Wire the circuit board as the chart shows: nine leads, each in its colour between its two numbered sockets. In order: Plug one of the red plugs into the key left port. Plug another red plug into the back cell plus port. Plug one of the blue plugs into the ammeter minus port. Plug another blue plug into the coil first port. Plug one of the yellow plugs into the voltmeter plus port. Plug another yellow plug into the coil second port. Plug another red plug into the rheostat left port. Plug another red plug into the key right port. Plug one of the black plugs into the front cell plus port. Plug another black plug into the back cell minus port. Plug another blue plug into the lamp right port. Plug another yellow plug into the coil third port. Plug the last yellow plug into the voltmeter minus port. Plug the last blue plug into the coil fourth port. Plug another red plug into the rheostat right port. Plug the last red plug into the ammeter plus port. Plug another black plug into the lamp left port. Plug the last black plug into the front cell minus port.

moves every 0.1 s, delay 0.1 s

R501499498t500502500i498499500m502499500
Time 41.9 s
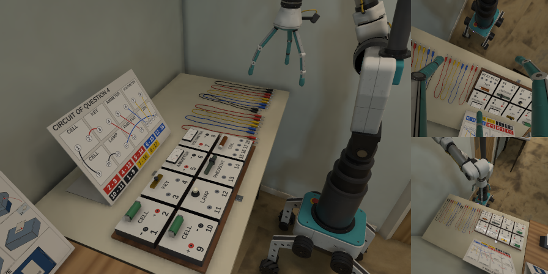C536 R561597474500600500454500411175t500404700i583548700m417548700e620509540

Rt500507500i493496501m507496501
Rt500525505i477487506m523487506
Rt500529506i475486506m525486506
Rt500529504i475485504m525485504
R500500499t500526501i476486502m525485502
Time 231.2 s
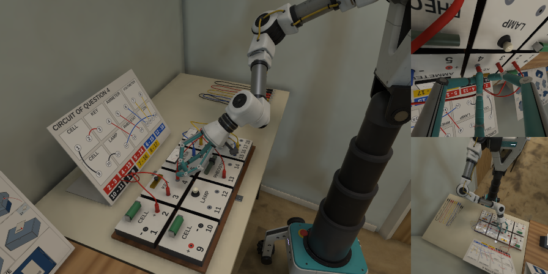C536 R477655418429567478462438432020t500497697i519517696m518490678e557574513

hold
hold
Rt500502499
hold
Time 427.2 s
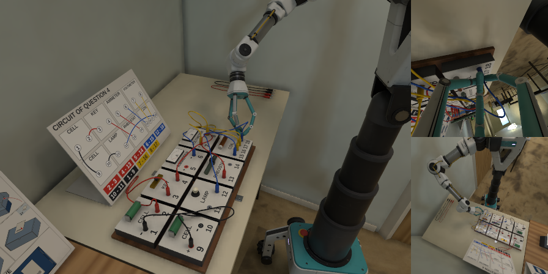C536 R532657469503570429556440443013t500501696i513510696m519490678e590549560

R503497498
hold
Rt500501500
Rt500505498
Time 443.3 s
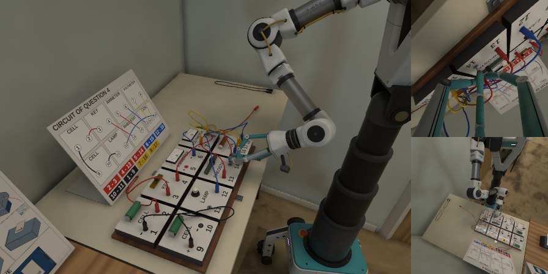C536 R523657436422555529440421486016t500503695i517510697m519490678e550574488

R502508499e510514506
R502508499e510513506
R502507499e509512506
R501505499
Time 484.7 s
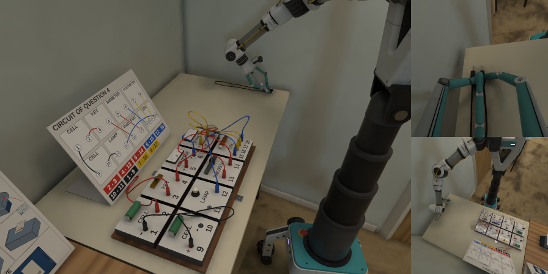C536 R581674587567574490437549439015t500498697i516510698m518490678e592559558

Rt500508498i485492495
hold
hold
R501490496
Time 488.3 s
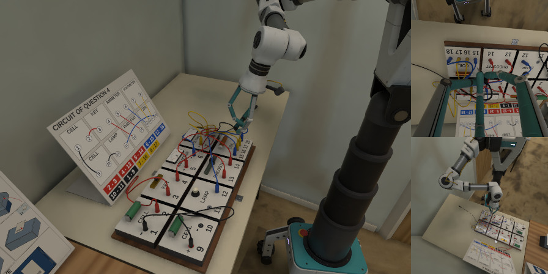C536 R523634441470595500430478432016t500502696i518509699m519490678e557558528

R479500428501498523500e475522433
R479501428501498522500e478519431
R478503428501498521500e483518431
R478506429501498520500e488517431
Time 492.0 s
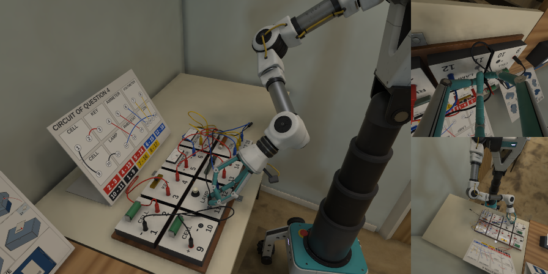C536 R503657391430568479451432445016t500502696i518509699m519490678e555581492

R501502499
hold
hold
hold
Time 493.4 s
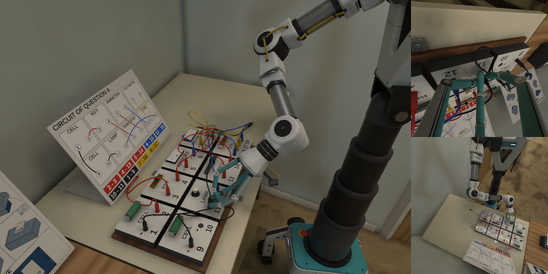C536 R503660391429567478451432446018t500504696i518511699m519491678e556583492

Rt500484505i507503500
Rt500497501i504501500
Rt500506498i499499500
Rt500509497
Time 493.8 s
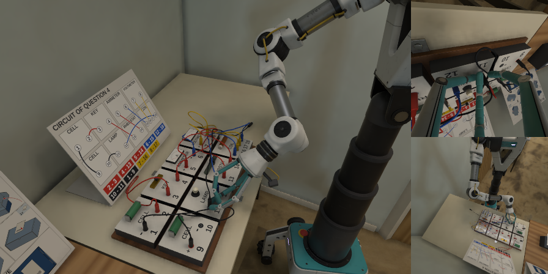C536 R503661391430568479451432445026t500490700i524514699m518490678e556583492

Rt500507498
hold
Ri500500501
hold
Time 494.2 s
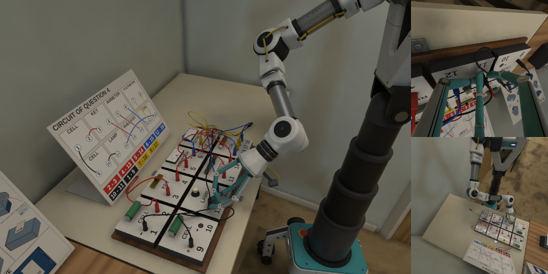C536 R503661391430568479451432445019t500498698i522513700m518490678e556583492

hold
R500496499502500501500
R500491499505500501500
R500486498507500501500e492490491
R500484497507500502500e491489489
R501486496507500502500
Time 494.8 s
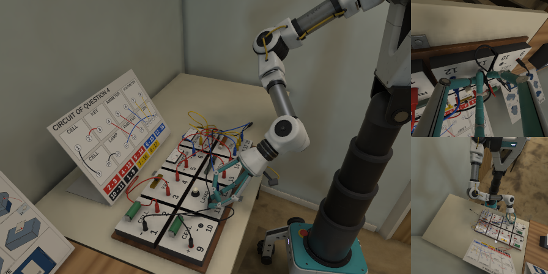C536 R503658391429568482452434442019t500498698i522513700m518490678e554581490

R501490495507501502500
R501494496
hold
R501498499
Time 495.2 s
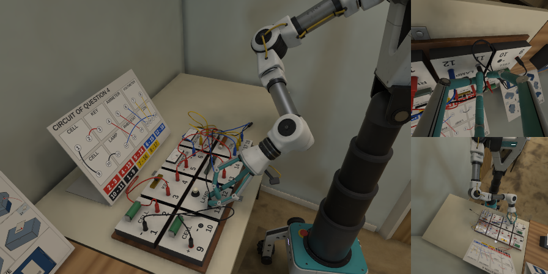C536 R503655391428568487453437438019t500498698i522513700m518490678e553579486

hold
hold
hold
Ri489494497
Ri488493496
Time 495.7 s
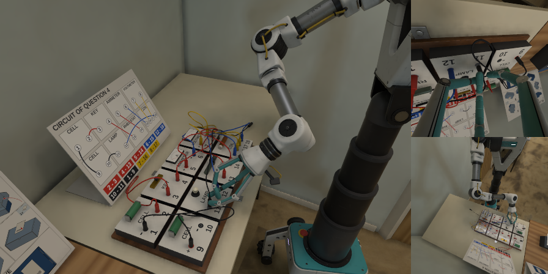C536 R503655391428568487452438438017t500498698i519511699m518490678e553579486

Ri488493496
Ri489493496
Ri489493495
hold
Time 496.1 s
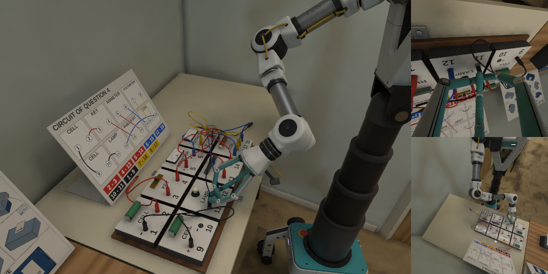C536 R503655391428568487453437438012t500498698i512507697m518490678e553579486

Rt500501500i490494496
Rt500502499
Rt500503499
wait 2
R501500498t500501500
R500500497
R500502497
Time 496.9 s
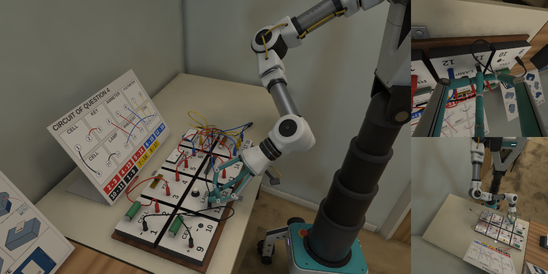C536 R503655391427568487453437438012t500498698i512507697m518490678e553579486

R501504496t500502499
R501505497
R502506497t500502499
R502507498
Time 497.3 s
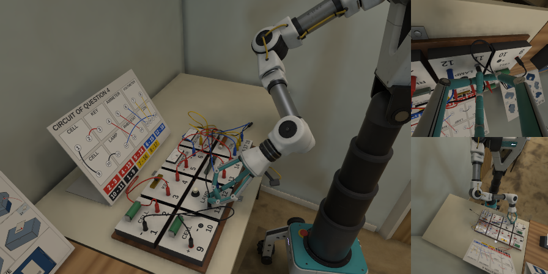C536 R502655390427567487453437438011t500500697i512508697m518490678e553580485

R502508498
R502508498
R502509498
R502509498t500495503
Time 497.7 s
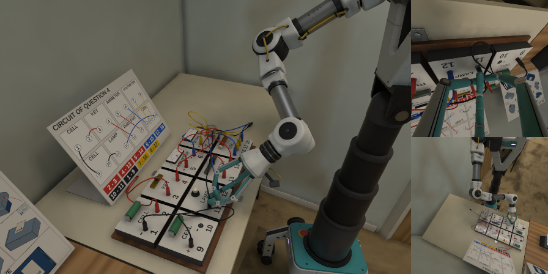C536 R503656390427567487453437438013t500502696i513511697m519490678e554581485

R502510498t500491504
R502511497t500488505
R501510497t500486505
Rt500484506
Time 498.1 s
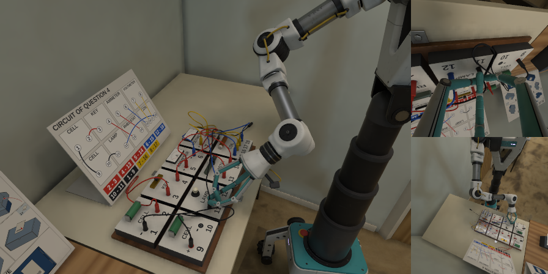C536 R503657390427567487453437438012t500501697i512510697m518490678e554581485

Rt500482506
R501507497
R501503497
R500500498
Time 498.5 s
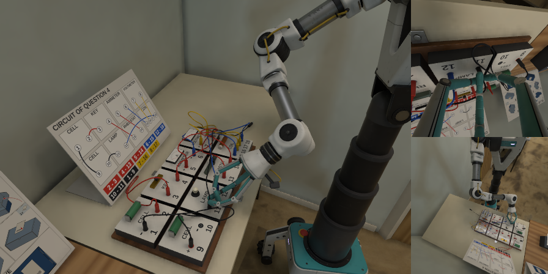C536 R503657390427567487453437438012t500499697i512509697m518490678e554581485

R500498498e496495502
R501499499
hold
Rt500507497
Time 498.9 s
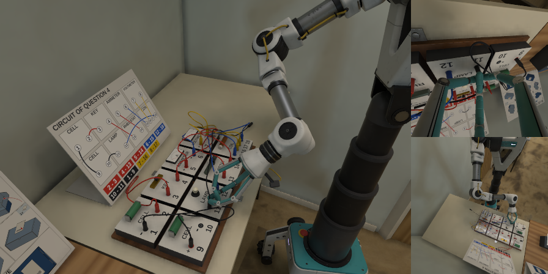C536 R503656390427567487453437438014t500494699i512505697m518490678e553580485

Rt500512495
Rt500515493
Rt500515493
Rt500514494i514507499
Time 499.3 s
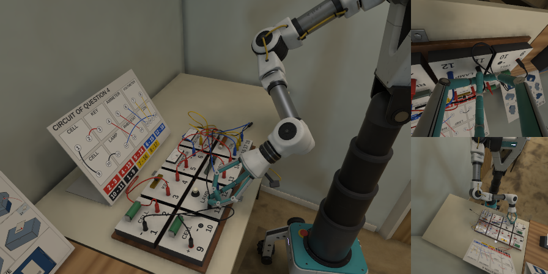C536 R503657390428568487452438438012t500501696i512509697m518490678e553580485

Rt500511496i513505498
Rt500506499i513504498
Rt500497502i507503501
Rt500495502i500501503
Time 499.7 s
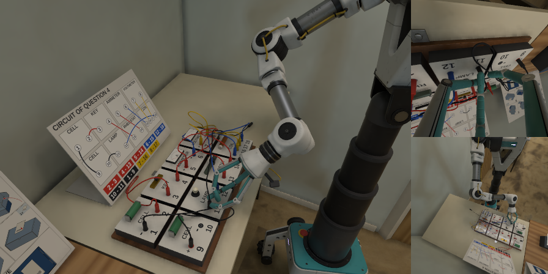C536 R503657390428568487452438438023t500504696i526514695m519492679e553580485

Rt500493502i498500504
Rt500491502i496499502
Rt500491502i498499501
Rt500494502
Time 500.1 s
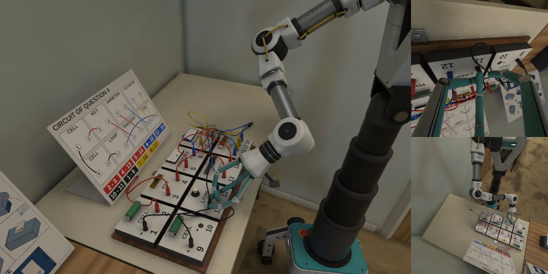C536 R503657390428568487452438438024t500494698i524514699m518490678e553580485

Rt500500501
Rt500505499
Rt500506498
Rt500508497
Rt500510496
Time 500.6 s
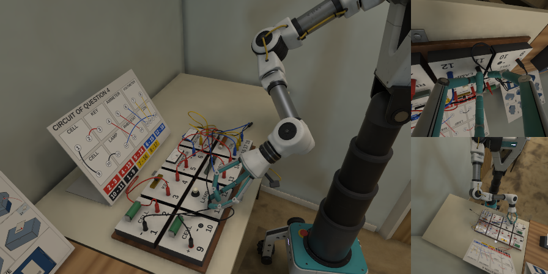C536 R503657390428568487452438438022t500496698i523514699m518490678e553580485

R502498499t500509497
R507493500t500506498
R513485501t500502500
R516471504501499499500t500497501
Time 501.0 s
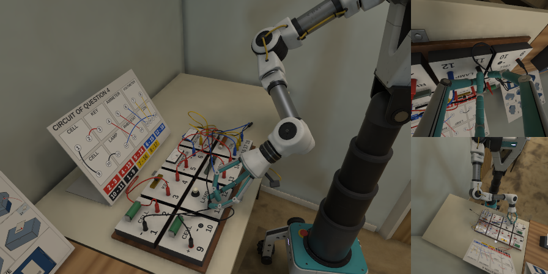C536 R504656390428568487452438438021t500503696i523514699m519491678e553580486

R517458510503498496500t500496501e489480517
R514450521505496492500t500497501e484468528
R512448532507494487500t500498501e482458538
R511457545510492484500e486455549
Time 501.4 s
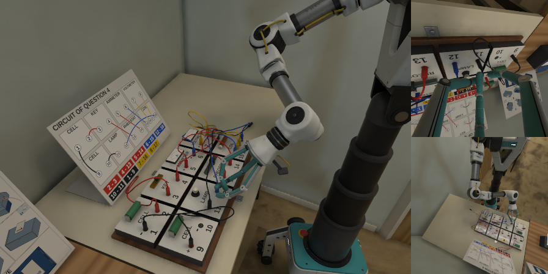C536 R509644394431572487451442435020t500499697i524514699m518490678e549572493

R511468554511491482500e492455554
R512480559512490481500e497455555
R511487559512490480500i500500501
R511491556511491479500
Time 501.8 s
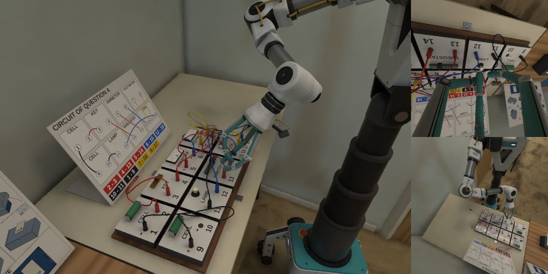C536 R513635411448585490449459424020t500498698i524514699m518490678e548558510

R510494554511491479500
R510496552511491479500
R510497551512490480500e505465528
R509497549512490480500
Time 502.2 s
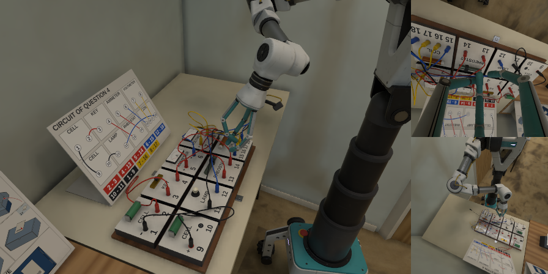C536 R518634430469595496450480415020t500498698i524514700m518490678e550547522

R509497548512490480500
R509498548511491479500
R509498548511491479500
R509499548511491479500
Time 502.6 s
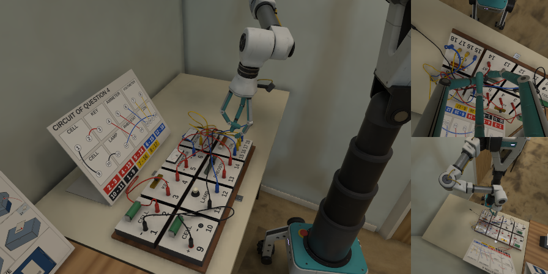C536 R522634446490599506458501409020t500498698i524514700m518490678e551539528

R509499548512490480500
R509501548512490480500e500485503
R509502548512490480500e500490502
R510505549512490480500e499492500
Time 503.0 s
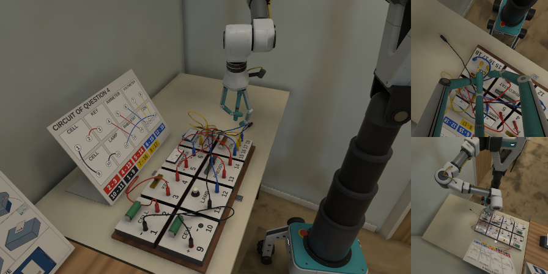C536 R526634463511598518471520407020t500498698i524514700m518490678e552534530

R510508550512490480500e500500500
R510513551512490480500e498505496
R511520551512491480500e497511493
R510530548512491480500
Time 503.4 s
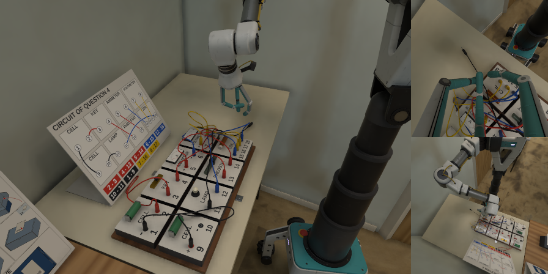C536 R530637480529590531487536408020t500498698i524514700m518490678e551535529

R510541544511490481500
R508552535511490482500
R506558527510491484500
R505557520508493487500
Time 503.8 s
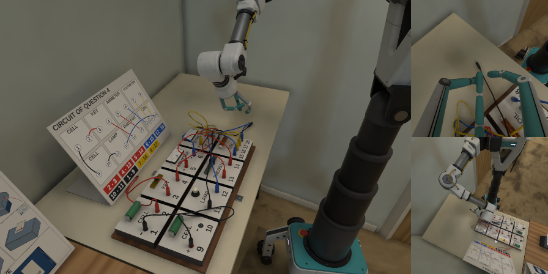C536 R534649495544578545506547412020t500498698i524514700m518490678e549545522

R506551516506495491500
R506541512e501529482
R506532510e503519491
R504520505
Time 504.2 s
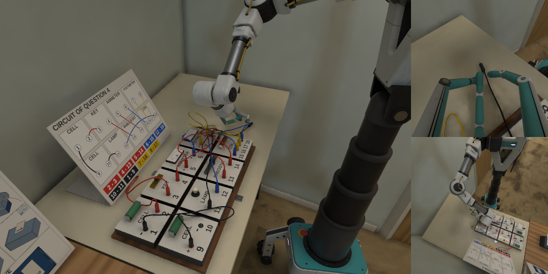C536 R536665501549570552515552416020t500498698i524514700m518490678e549556515

R503510503
R502503500
hold
hold
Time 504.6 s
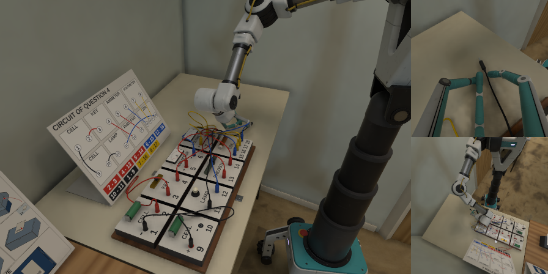C536 R537669502549570552516552416020t500498698i524514700m518490678e549557514

hold
R507501504
R514505509
R520509514500500501500
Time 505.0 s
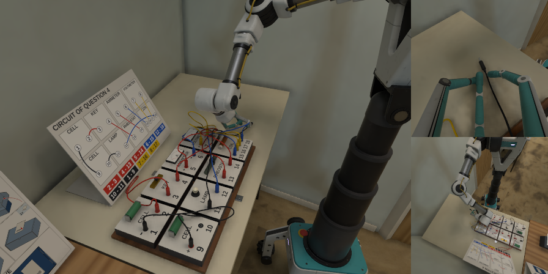C536 R538670503549570552515552416020t500498698i524514700m518490678e550557516

R521511515
R517511514
R511509510
R506506505
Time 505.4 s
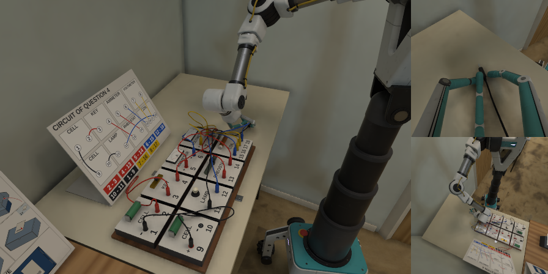C536 R544673508548570552515552416020t500498698i524514700m518490678e553559520

hold
hold
hold
Ri489493498
Rt500501499i485491495
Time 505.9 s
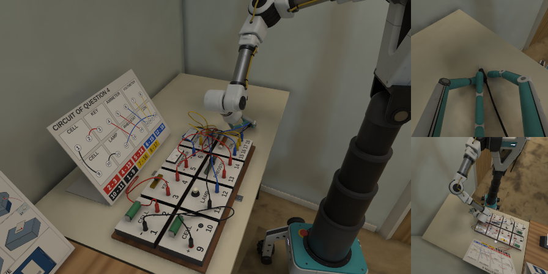C536 R544674508548570552515552416020t500498698i523514700m518490678e553559520

Ri485491495
Rt500502499i485492495
Rt500504499i485492494
Rt500506498
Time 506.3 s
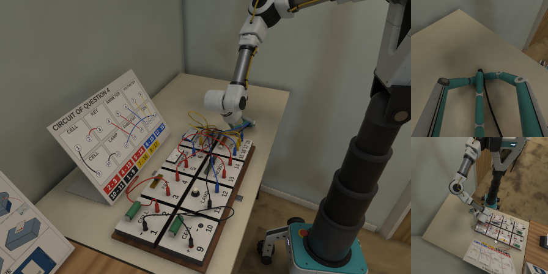C536 R544674508548570552515552416015t500496698i516509698m518490678e553559520

R501499500t500509498
Rt500511497
Rt500512497
Rt500512496
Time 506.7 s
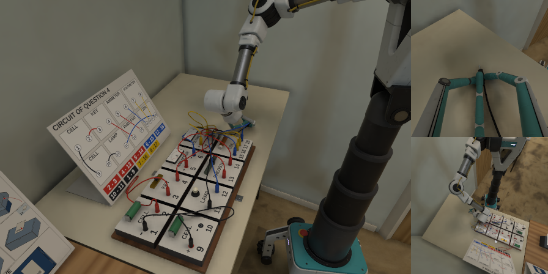C536 R544674508548570552515552416015t500498698i515510697m518490678e553559521

hold
hold
R501491497
R500479495
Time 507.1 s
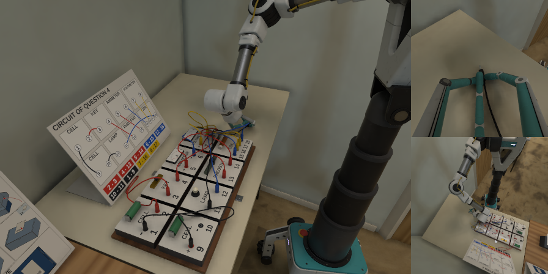C536 R544674508548570552515552416014t500500698i515511698m518490678e553559521

R498463488499501502500e497475512
R495450482498502504500e496465515
R493441474496503508500
R491436468494504511500
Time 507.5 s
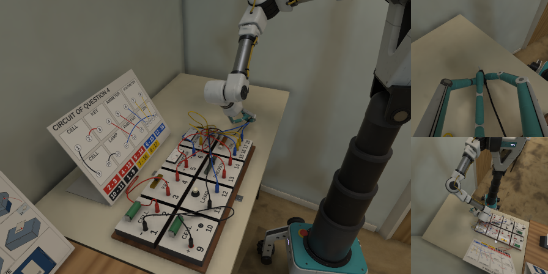C536 R542661504546573550512551415015t500501698i516511698m518490678e552550525

R489436462492505514500
R485440457491506516500
R480448452491507517500
R476457447490507518500e497476501
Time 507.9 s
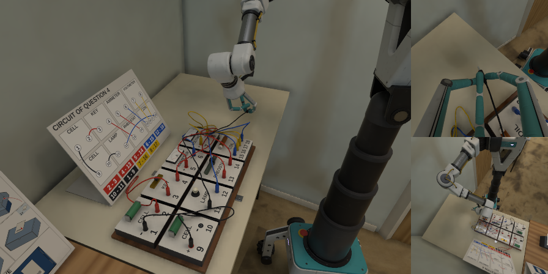C536 R537643491535585541499544410015t500502698i517510698m518490678e553538531

R472467442489507519500e495482496
R469476439489507520500e493489491
R468484439488507520500e492495488
R468490439488508521500
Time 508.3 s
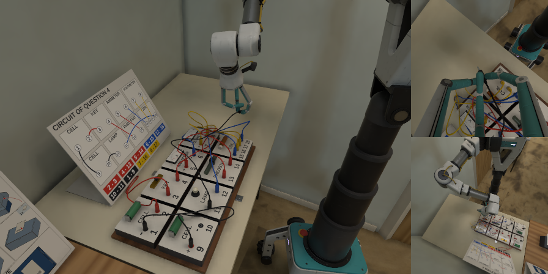C536 R526635472518594528483531406016t500502698i517510698m518490678e550533528

R469494439488508521500
R471497439488508522500
R473498438488507522500
R476498437488507522500
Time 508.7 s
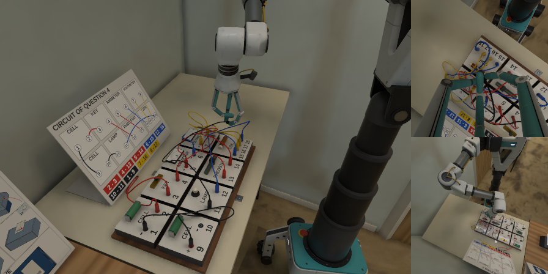C536 R514634452497599516470514406016t500502698i517510698m518490678e547536522

R479499436488507522500
R481499435488507522500e492520475
R484500433487507522500e492523471
R487500430487507522500e492525466
